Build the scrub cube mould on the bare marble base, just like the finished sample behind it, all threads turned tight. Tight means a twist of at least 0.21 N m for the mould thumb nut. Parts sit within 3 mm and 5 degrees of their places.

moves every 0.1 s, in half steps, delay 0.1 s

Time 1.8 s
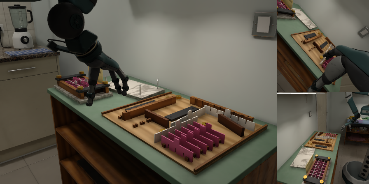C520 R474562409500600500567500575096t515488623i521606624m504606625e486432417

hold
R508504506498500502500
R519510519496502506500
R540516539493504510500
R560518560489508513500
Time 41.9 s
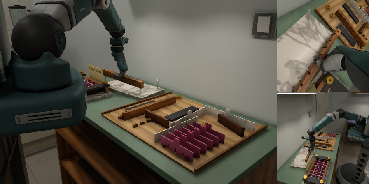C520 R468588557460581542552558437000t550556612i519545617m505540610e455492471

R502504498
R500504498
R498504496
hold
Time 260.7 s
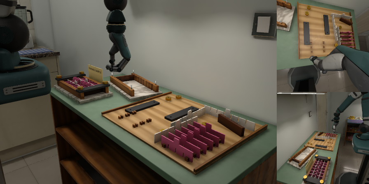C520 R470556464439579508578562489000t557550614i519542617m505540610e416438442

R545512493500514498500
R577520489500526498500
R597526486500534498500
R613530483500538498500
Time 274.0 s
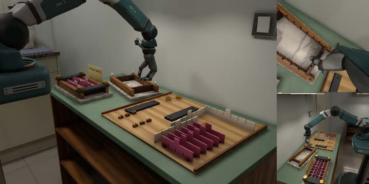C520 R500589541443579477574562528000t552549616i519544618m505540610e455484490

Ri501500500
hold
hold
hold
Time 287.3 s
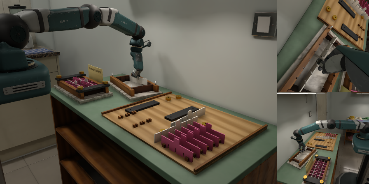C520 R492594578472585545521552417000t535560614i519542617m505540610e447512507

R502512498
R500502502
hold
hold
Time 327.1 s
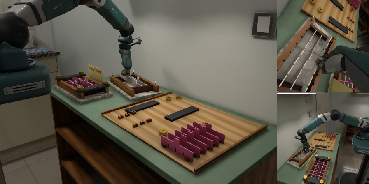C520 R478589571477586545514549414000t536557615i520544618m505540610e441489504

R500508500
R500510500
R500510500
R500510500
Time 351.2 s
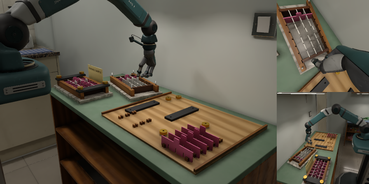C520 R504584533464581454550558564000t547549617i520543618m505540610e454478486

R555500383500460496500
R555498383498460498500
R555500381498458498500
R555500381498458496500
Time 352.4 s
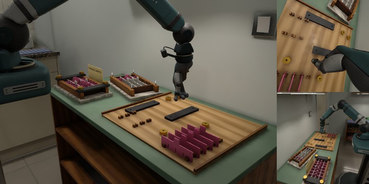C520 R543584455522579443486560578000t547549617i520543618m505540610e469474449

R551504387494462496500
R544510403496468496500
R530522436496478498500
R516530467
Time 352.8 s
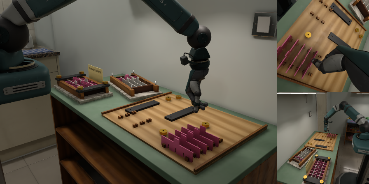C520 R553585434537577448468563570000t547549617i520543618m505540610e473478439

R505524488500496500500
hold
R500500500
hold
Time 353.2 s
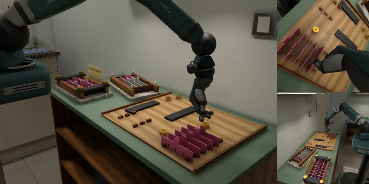C520 R554589431538576448466564569000t547549617i520543618m505540610e474481439

R500502500
R502518500
R504534498
R504542498
R500540498
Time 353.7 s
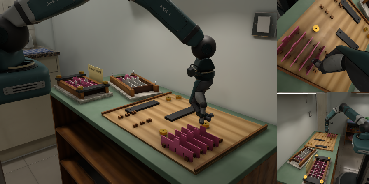C520 R555594431538576448466564569000t547549617i520543618m505540610e476485438

R498528498500500498500
R496518498
hold
hold
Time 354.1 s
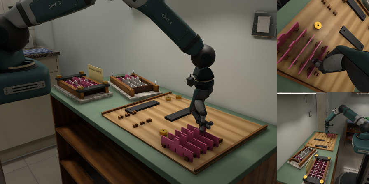C520 R555599430539576448466564569000t547549617i520543618m505540610e477487438

R500500500
hold
Rt492508498
Rt492509497
Rt492508498
Rt493504499
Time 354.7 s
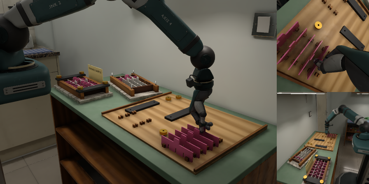C520 R555599430539576448466564569000t540556615i520543618m505540610e477487438

Rt493503500
Rt493503500
Rt493504500
hold
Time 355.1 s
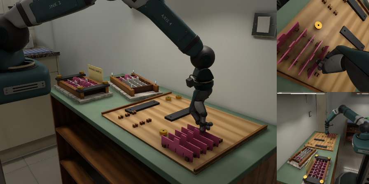C520 R555599430539576448466564569000t536557615i520543618m505540610e477487438

Rt493503500
Rt494502500
hold
hold
R500490500
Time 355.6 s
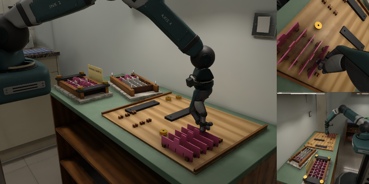C520 R555599430539576448466564569000t536558616i520544618m505540610e477487438

R500478500
R500464500
R500458500
R500460500
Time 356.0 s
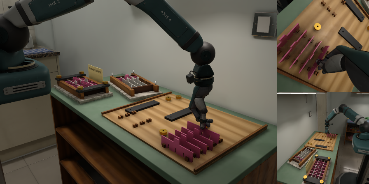C520 R555594430539576448466564569000t536558616i520544618m505540610e475483438

R500464500
R500478498
hold
hold
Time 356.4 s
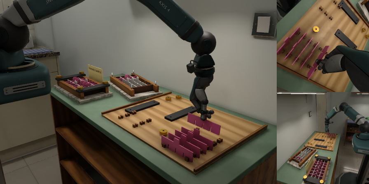C520 R555588430539576448466564569000t536558616i520544618m505540610e474480438

hold
R500480504
R495460512500498500500
R484448537500490500500
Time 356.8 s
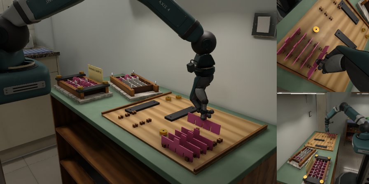C520 R555586431539576448466564569000t536558616i520544619m505540610e472477439

R470448564500480502500
R458466592498472502500
R449488609498466500500
R447500617498464500500
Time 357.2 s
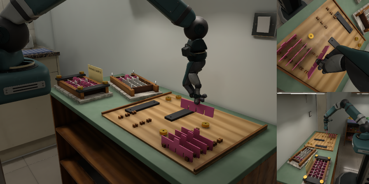C520 R548577446546576454456564562000t536558616i520544619m505540610e465468446

R447500617498464502500
R447500617498466502500
R447500617498464500500
R447500617498464500500
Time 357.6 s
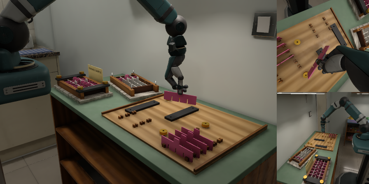C520 R537577470556576467441565549000t536558616i520544619m505540610e459464457

R447500617498464500500
R447500617498466500500
R447500617498464500500
R449500617498464500500
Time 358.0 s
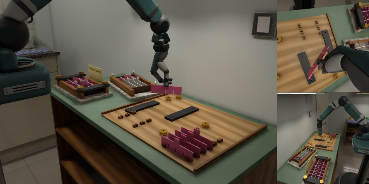C520 R527577495563576482431565531000t536558616i520544619m505540610e453463468

R449500617498464500500
R449500615498464500500
R449500615500464500500
R449500615500464500500
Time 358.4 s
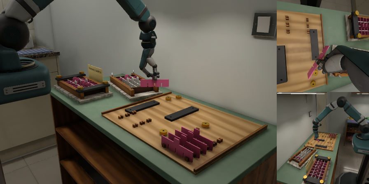C520 R516577520565576498425565512000t536558616i520544619m505540610e448465478

R447500617500464500500
R449500617500464500500
R449504613500466500500
R456516601500468500500
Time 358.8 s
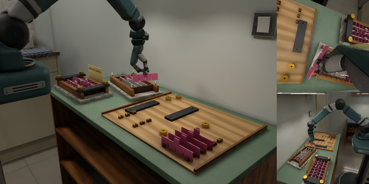C520 R505577545564576514425565492000t536558616i520544619m505540610e444471489

R463530584500474498500
R479540551500484500500
R491538523
R498524506
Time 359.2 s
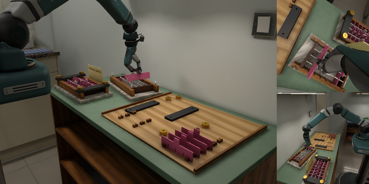C520 R499584560561576523427565480000t536558616i520544619m505540610e443479497

R498508500502498498500
hold
hold
hold
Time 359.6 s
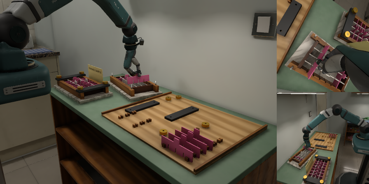C520 R499586560561575525428566479000t536558616i520544619m505540610e443479497

R502504498
R502510498
R500512498
R500512500
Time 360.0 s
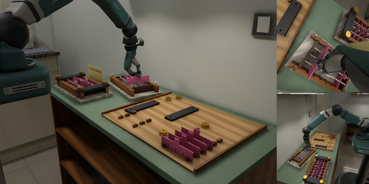C520 R499587560561575525428566479000t536558616i520544619m505540610e443479497

R500512500
R500510498
R502510498
R504512498
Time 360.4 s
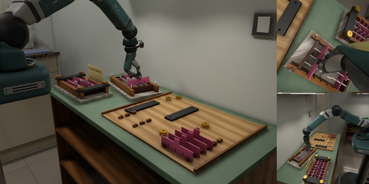C520 R499589560561575525428566479000t536558616i520544618m505540610e443480497

R504514498
R506516498
R504500502
R504496502
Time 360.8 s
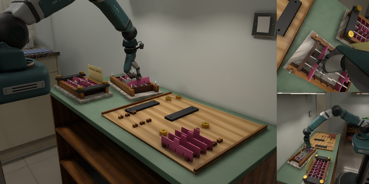C520 R498590559561575525428566479000t536558616i520544618m505540610e443481498

hold
hold
hold
hold
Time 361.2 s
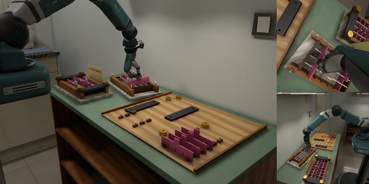C520 R499590559561575525428566479000t536558616i520544618m505540610e443480497

R504500500
R502498500500504500500
hold
R500502502500504500500
R498504502
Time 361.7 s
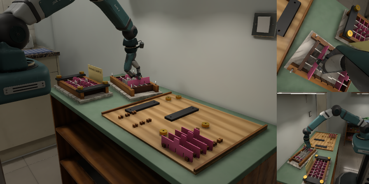C520 R499589559562575523427566481000t536558616i520544618m505540610e443480497

R498504502
R500504500
R502504500
hold
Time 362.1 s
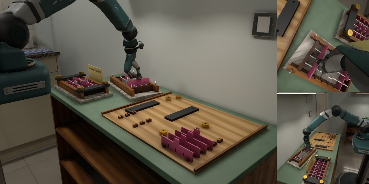C520 R499590559562575523427566482000t536558616i520544619m505540610e444481498

R502502500
hold
R500502498
R498502498
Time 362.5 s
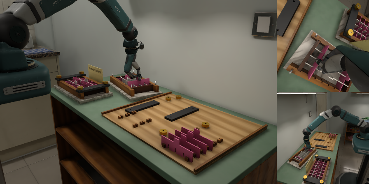C520 R499591559562575523427566481000t536558616i520544619m505540610e444481498

R496502498
R498502500
R500506500
R502508500
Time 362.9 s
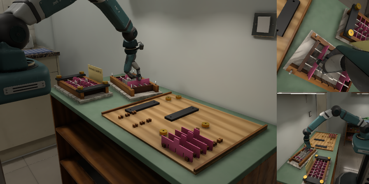C520 R499591559562575523427566482000t536558616i520544618m505540610e444481498

R504510500
R506512500
R508514502
R506516502
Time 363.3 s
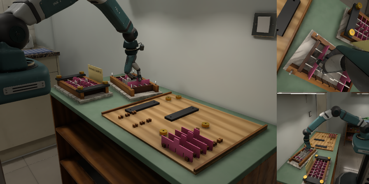C520 R499592559562575523427566481000t536558616i520544618m505540610e444483498

R504516502
R502500502
hold
hold
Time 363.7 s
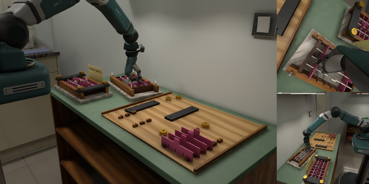C520 R500593559562575523427566481000t536558616i520544619m505540610e445483498

hold
hold
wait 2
R500496502
R500494504
